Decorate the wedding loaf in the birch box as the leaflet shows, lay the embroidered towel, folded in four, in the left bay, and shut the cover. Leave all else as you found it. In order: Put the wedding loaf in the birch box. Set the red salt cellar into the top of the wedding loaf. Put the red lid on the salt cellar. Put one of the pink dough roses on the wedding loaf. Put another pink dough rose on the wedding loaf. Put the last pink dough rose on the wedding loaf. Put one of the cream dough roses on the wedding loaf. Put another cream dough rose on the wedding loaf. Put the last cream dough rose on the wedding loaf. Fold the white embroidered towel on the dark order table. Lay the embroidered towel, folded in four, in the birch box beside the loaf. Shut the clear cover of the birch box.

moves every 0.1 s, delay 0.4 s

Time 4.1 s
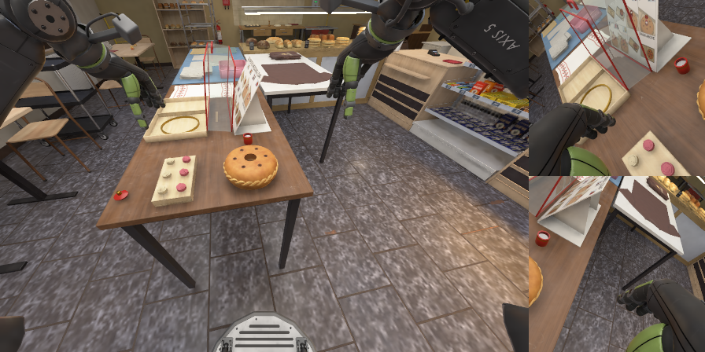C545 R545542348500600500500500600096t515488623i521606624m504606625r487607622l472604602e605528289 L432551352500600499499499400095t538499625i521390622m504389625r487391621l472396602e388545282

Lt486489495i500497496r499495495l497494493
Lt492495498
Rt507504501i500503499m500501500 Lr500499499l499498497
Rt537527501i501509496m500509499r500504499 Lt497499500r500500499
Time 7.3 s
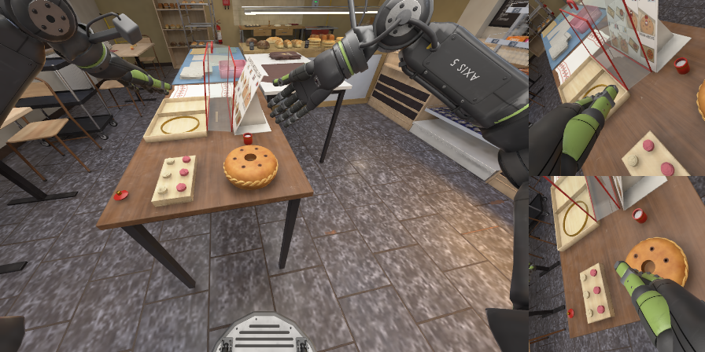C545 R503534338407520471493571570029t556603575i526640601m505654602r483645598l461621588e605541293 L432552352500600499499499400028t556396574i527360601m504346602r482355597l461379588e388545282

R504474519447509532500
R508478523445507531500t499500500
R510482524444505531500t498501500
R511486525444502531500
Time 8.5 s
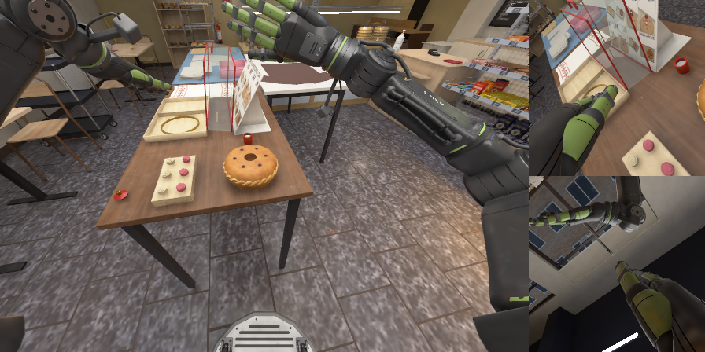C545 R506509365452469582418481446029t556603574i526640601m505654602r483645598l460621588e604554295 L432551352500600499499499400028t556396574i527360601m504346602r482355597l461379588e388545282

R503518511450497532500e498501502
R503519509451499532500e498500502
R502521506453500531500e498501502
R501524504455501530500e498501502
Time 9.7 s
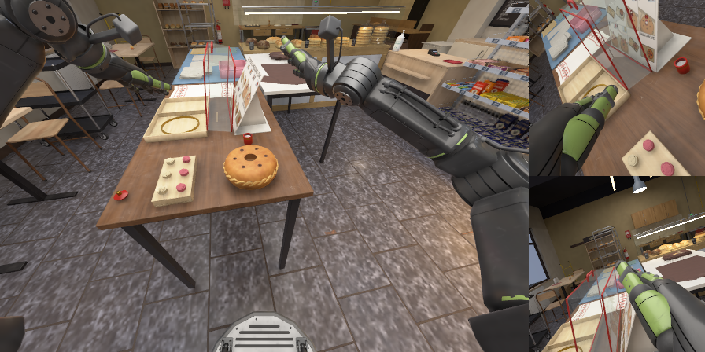C545 R508536377416541535520464591028t556604574i526641601m505654602r483645598l460621588e602556297 L432552352500600499499499400028t556396574i527360601m504346602r482355597l461379588e388545282

R502521490472509512500e498499502
R502519489475509510500e498499502
R502517489478509509500e498499502
R501515490480508507500e498500502
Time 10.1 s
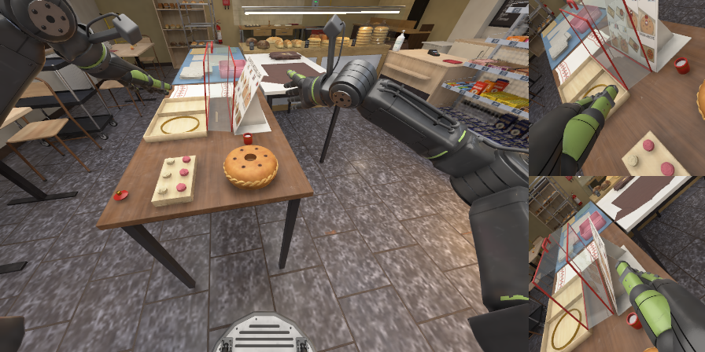C545 R508548374409531527536527590028t556604574i526641601m505654602r483645598l460621588e601556298 L432551352500600499499499400028t556396574i527360601m504346602r482355597l461379588e388545282

R501513490483507505500e498500502
R501511491486506504500e499500501
R502509492488505503500
R502506493491503502500
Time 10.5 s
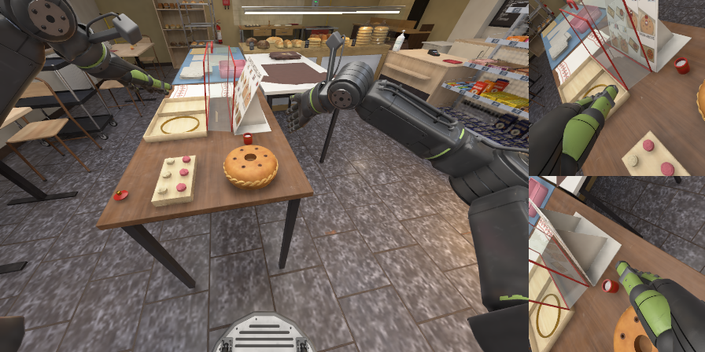C545 R509556371408527529539559571028t556604574i526641601m505654602r483645598l460621588e601556298 L432551352500600499499499400028t556396574i527360601m504346602r482355597l461379588e388545282

R501504495494502502500
R501502496496502501500
hold
hold
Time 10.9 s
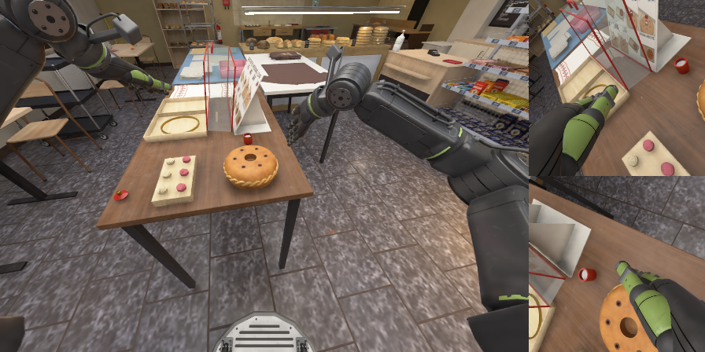C545 R509562367409528531541576550028t556604574i526641601m505654602r483645598l460621588e600556298 L432552352500600499499499400028t556396574i527360601m504346602r482355597l461379588e388545282

hold
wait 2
R501498499
R501498498
hold
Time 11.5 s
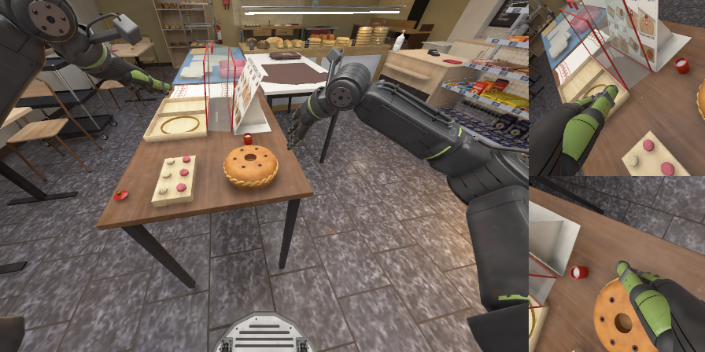C545 R509563366410529532541579545028t556604574i526641601m505654602r483645598l460621588e600556298 L432552352500600499499499400028t556396574i527360601m504346602r482355597l461379588e388545282

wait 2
L506500502498495494500
R501499499 L512502505495490488500
L516505508493486483500
L518505509493484480500
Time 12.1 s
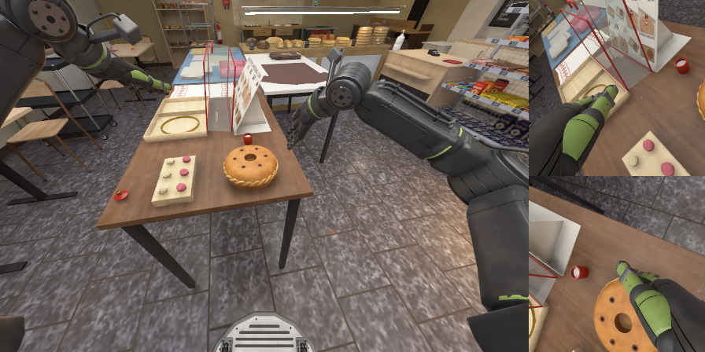C545 R509563366410529532541579545028t556604574i526641601m505654602r483645598l460621588e600556298 L432552352500600499499499400028t556396574i527360601m504346602r482355597l461379588e388545282

R501499499 L519506509492484479500
L518506508492484480500
L519506508492483480500
L519506508492483479500
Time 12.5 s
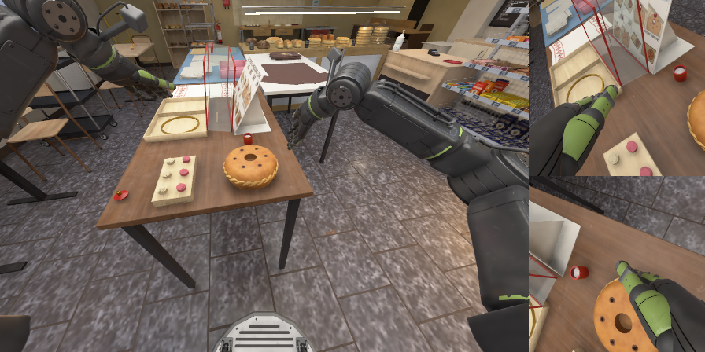C545 R509563366410529532541579545028t556604574i526641601m505654602r483645598l460621588e600556298 L438553355519598493514490402028t556396574i527360601m504346602r482355597l461379588e390546285

L519507508492483479500
L519507507492483479500
L520507507492483479500
L520507507492483480500
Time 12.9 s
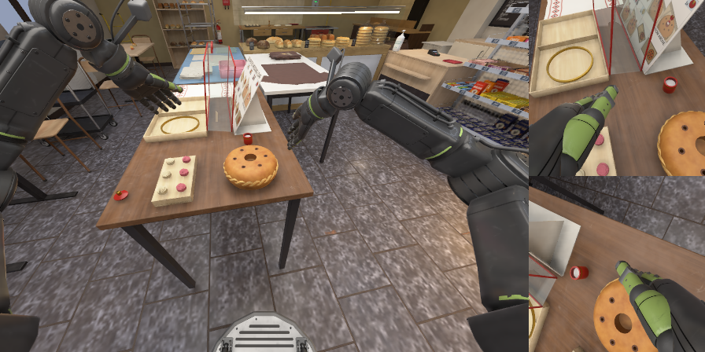C545 R509563366410529532541579545028t556604574i526641601m505654602r483645598l460621588e600556298 L447556359550586490532471410028t556396574i527360601m504346602r482355597l461379588e393550288

L520507507492484480500e501511501
L520507507493484479500
L520507506493484480500
L519507505492484481500
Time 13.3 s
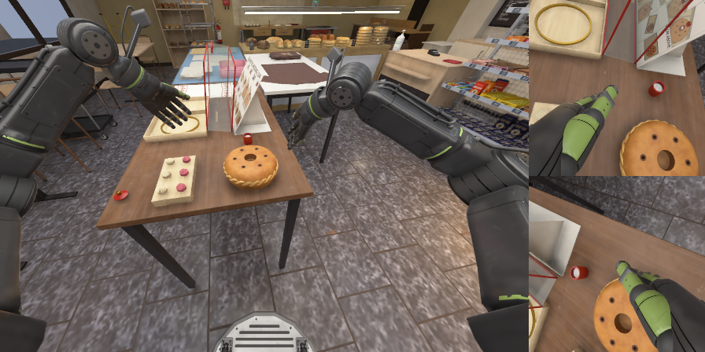C545 R509563366410529532541579545028t556604574i526641601m505654602r483645598l460621588e600556298 L456559363576565497541449424028t556396574i527360601m504346602r482355597l461379588e395555290

L516506504494487484500
R501499499 L511504503496491489500
L506501501498496494500
hold
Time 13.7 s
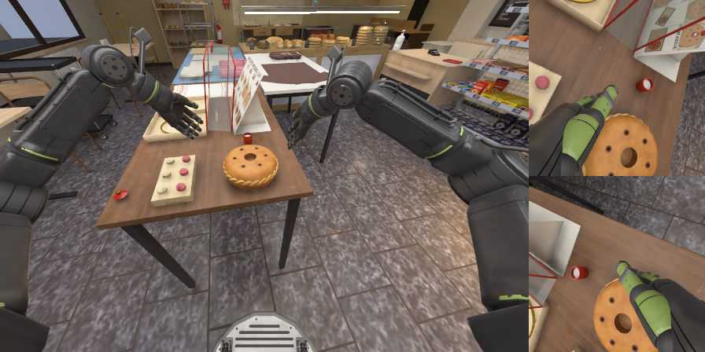C545 R509562366410529532541579545028t556604574i526641601m505654602r483645598l460621588e600556298 L466561367591541511539429441028t556396574i527360601m504346602r482355597l461379588e395561290

hold
hold
hold
hold
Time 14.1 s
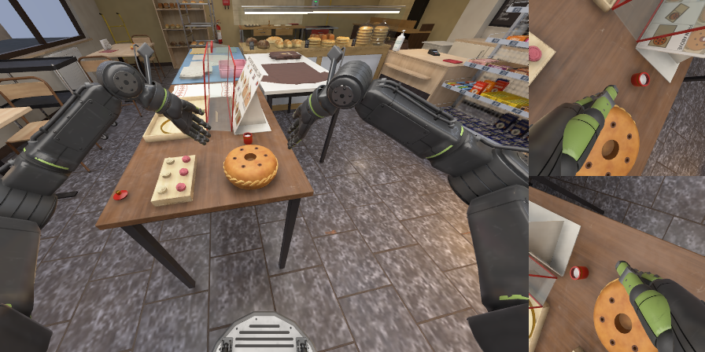C545 R510562366410529532541579545028t556604574i526641601m505654602r483645598l460621588e600556298 L470562368594528519534421450028t556396574i527360601m504346602r482355597l461379588e395565290

L501498498
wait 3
R500511498 L503511497
R499524496 L506524496
R499536496e505517496 L508536496
R499542496e507518494 L507542496
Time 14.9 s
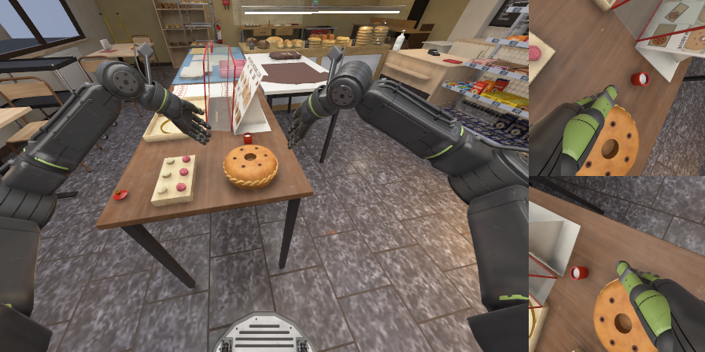C545 R510562366410529532541579545028t556604574i526641601m505654602r483645598l460621588e600556298 L470562368594528519534421449028t556396574i527360601m504346602r482355597l461379588e395565290

R500544497 L505544496
R499541498 L503542497
R498537498500499500500 L503537498
R497530499 L504530499500499501500
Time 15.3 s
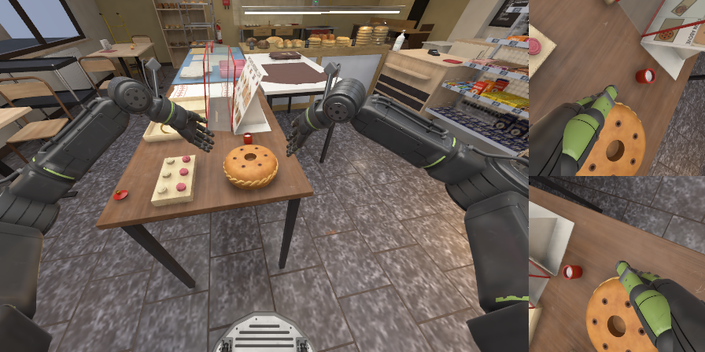C545 R509571365410529532541579545028t556604574i526641601m505654602r483645598l460621588e602560297 L472571367594528519534421449028t556396574i527360601m504346602r482355597l461379588e394569288

R493519500 L508519498
R488510499 L513509498500500500500
R486503499 L515503498
R486500500 L515500498
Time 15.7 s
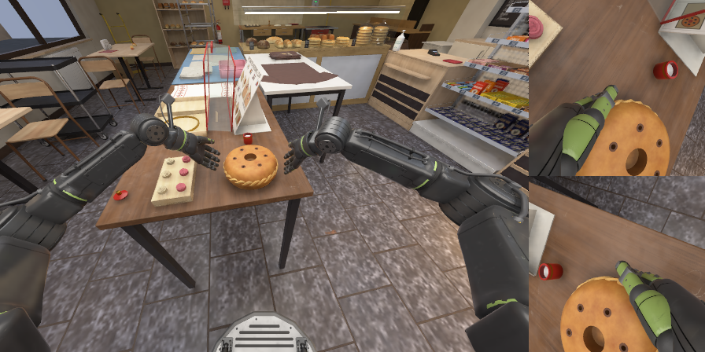C545 R509588365409528531541579545028t556604574i526641601m505654602r483645598l460621588e603569295 L473588367594528519534421449028t556396574i527360601m504346602r482355597l461379588e393578284

R485498501 L516498498
R485497500 L516497498m501503503
R485493499i501501498m500500499e489495507 L518493498i500498497m501503503r500501501
R485486499501499502500i500497503m499499501r500500499 L518486497i500499498r500501502l500498498
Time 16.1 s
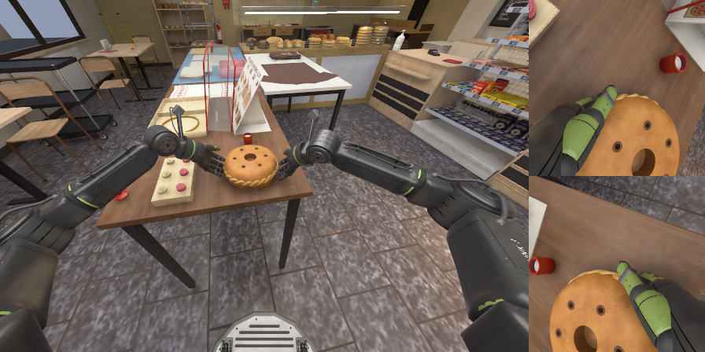C545 R504596365409528531540579546028t556604574i526641601m505654602r483645598l460621588e600573296 L478596366594528520534421450028t556396574i527360601m504346602r482355597l461379588e395581285

R487476498i501498501m499497504 L517476497i500500499m501505505r500501502l500498498
R488467496i501496504m500494507r500497504 L514467496i501503503m501505505l500499498
R488461495i502495505m500495506r500498503 L513460496i501504503r501504505l500499498e505485510
R489460496i502495505m500493508r500497504 L512460496i502504503m502506507r501506508l500500499
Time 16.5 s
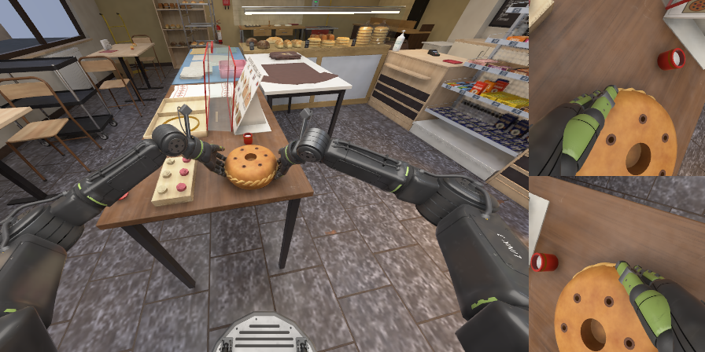C545 R500596366411531532543578545032t556604574i526645595m505657598r483647595l460621588e595572299 L482596366593531521538422451032t556396574i527356597m504343597r482353594l460379587e398581288

R489465497i503494505m500492510r500495506l500502497 L511465496i502504503m502507509r500507508
R490472497m500491510r500494507e494489504 L511472497i502504503r500506508l499499498
R491482497i503495504m500491511r499494507e497494502 L511482497i502502499m501507509r500508510l499499498
Ri503494505m500490512l500502497e498499501 Li502503501m501508509l499499497
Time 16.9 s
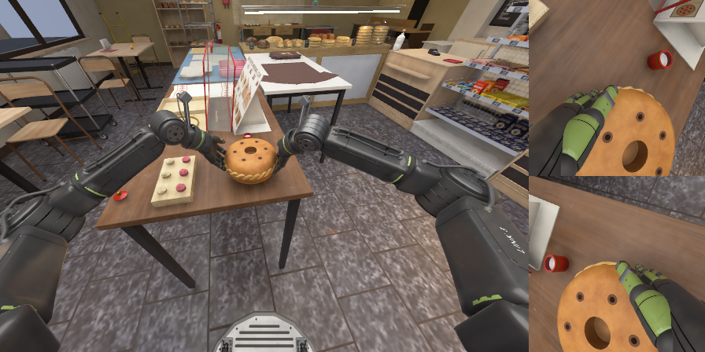C545 R498586366411531534544578544033t556604574i525647593m504658596r482649593l460622587e593567301 L484586366592532522539422451033t556396574i526354594m504342595r482351592l460377585e399576290

R491494496i502495505m500490512r500494507l500502496 Li502501498m501508510r500510511l500499497
Rm500490511r500493508l500502496 Li501501499m502509511r500511512l500498496
Ri500496505m500489512r500493508l499502495 Li501499497m503509511l500497495
Rm501489512r500492509l499502497 Li499501502m503510512l499496493
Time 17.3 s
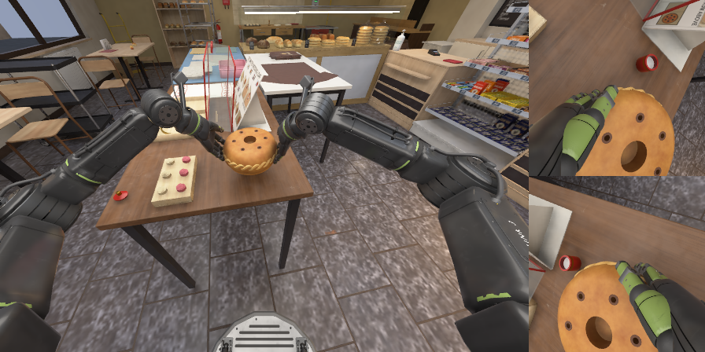C545 R498577366411532533544578544033t556604574i527646593m504657597r482648594l460622587e592562302 L484577366592532522539422451032t556396574i526355596m504343596r483351593l460377586e400571292

Ri499497504m502489512 Li499500502m504511513r501511512l500498498
Ri499500501m502488513r501492509l500501499 Li498501504m504512514r501512512
Ri499500501m502488513l500502498 Li499501503m504514515r501512512 B500502499
Ri499499502m502488513 Lm504513514r501512512 B500504499
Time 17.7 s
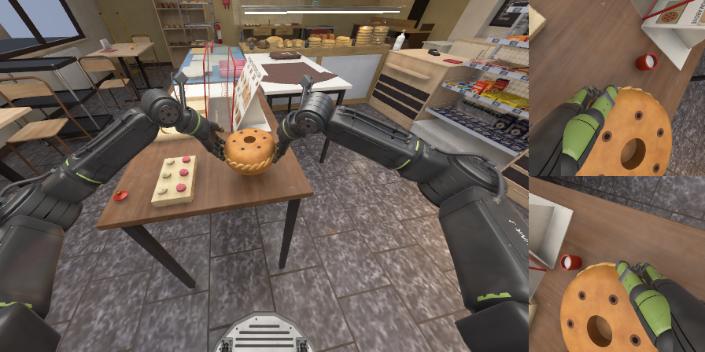C545 R497577366411531533544578544031t556604574i529643595m503656598r482647595l461622586e592562302 L484576366592532521538422451031t556396574i528357594m503343597r482352594l460377586e400571292

Ri499497503m503487513r500492509l500502498 Li500499500 B500505498
Ri499497504 Li500499499m504512512r500511511 B500506498
Ri499497504 Lm505512512 B500508497
Rm503488512r500494506 B500509497
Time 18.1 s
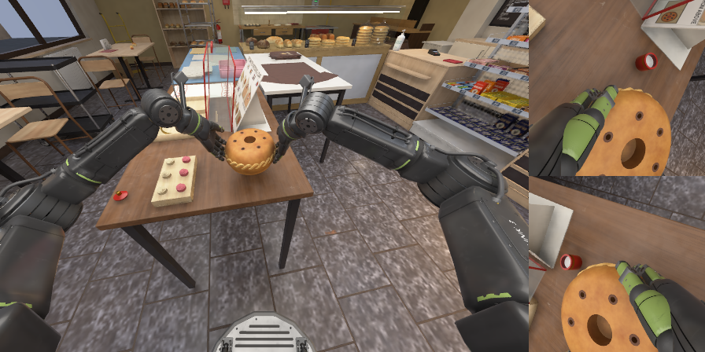C545 R497577366411531533544578544031t556604574i528644596m503655600r482646596l460623586e592562302 L484576366592532521538422451030t556396574i527357597m503345600r483355596l460375583e400571292

Rm504488512r500494506 Lm505512512r499510510 B500509497
Rr500494506 B500509497
Ri500499501r500493506 Lr499509509 B500510497
Rm504488511r500494506 Lm504511510 B500511496
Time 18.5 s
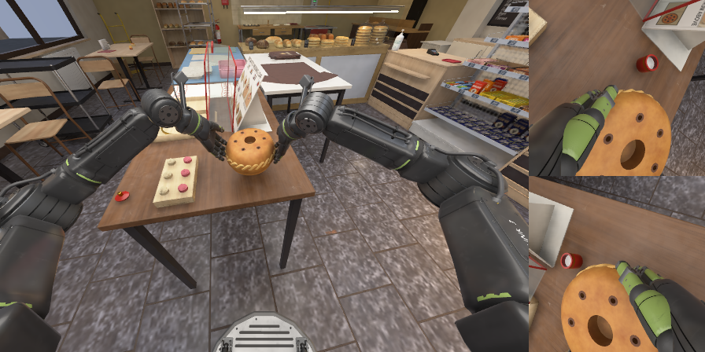C545 R497577366411531533544578544029t556604574i527642598m503654602r482645598l460624584e592562302 L484576366592532521539422451030t556396574i527357597m504346602r483356598l460375583e400571292

B500511496
Ri500499501 B500510496
Ri500499501m504489511r499495505 B501510497
Rm504489510 B501509497
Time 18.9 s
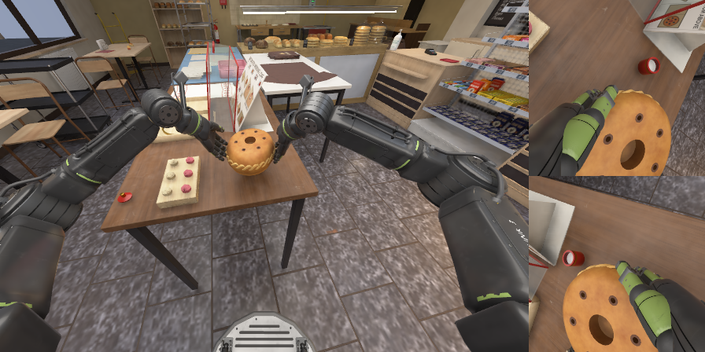C545 R497577366411531533544578544029t556604574i526642599m503653602r483644599l460624585e592562302 L484576366592532521538422451029t556396574i527356596m505347603r482356598l460375583e400571292

Ri500500501 L509494498 B500508497
Rr498495505 Lm503510509 B500507498
Ri499499501m504489511 B500507498
Ri499497503 Lm502509509r501509509 B500505498
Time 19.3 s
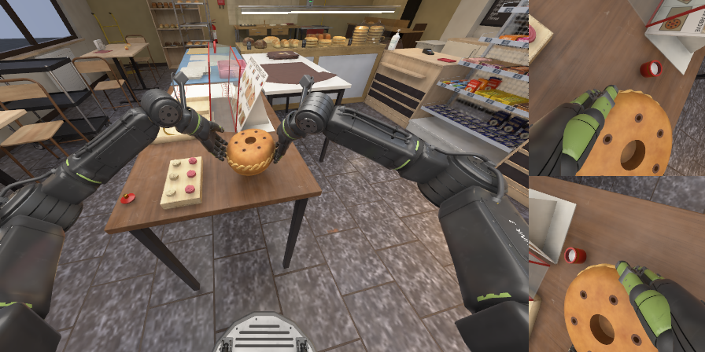C545 R497577366411531533544578544029t556604574i527643598m504653603r483644599l460624585e592562302 L484577366592532521538422451029t556396574i527356596m505347603r482355598l460375583e400571292

Rm505488512r498496505 Lm502510509 B500504499
Ri499499500m505489511
Ri499499500r498496504 Lm502509509
Rr499496504 B500501499
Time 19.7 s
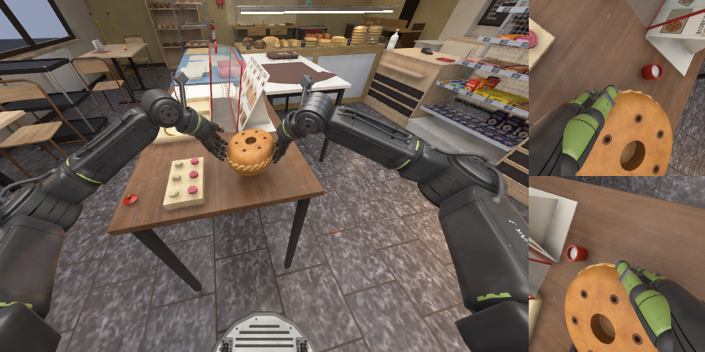C545 R497577366411531533544578544029t556604574i527644597m504653602r483644598l460624585e592562302 L484576366592532521538422451029t556396574i527356596m505348603r482355598l460375583e400571292

B500502499
Ri499500500 Lr502510509 B500504498
Lm501509509 B500506498
Rm503489511 B500507498
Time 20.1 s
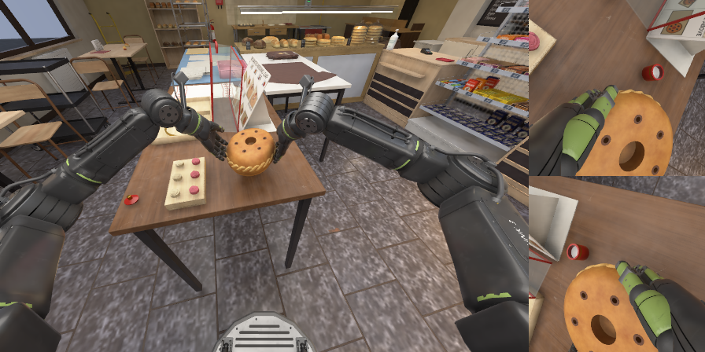C545 R497577366411531533544578544029t556604574i527643596m505653602r482644598l460624585e593562302 L484576366592532521538422451029t556396574i527356596m505348602r481355597l460375583e400571292

Ri499500501r499497503 Lr502510510 B500508498
B500509497
Rr500497503 B500509496
Ri499498503 Lr503510511 B500510496
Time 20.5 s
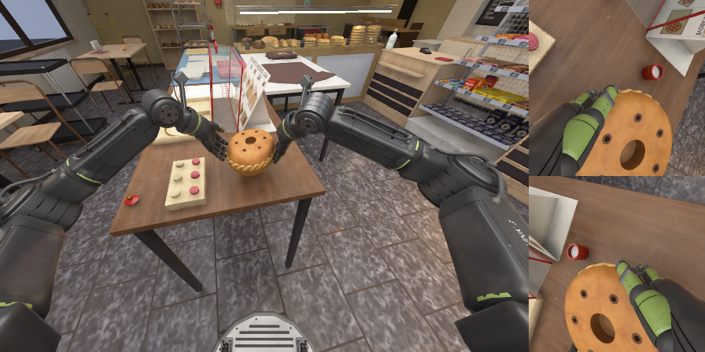C545 R497577366411531533544578544030t556604574i527644596m505653602r482644598l460624585e592562302 L484576366592532521538422451029t556396574i527356596m505347602r482355597l460375583e399571292

B500510497
Rm502488512 B500510497
Ri500497503 Lr503510510 B500510497
Lr503509509 B500510496
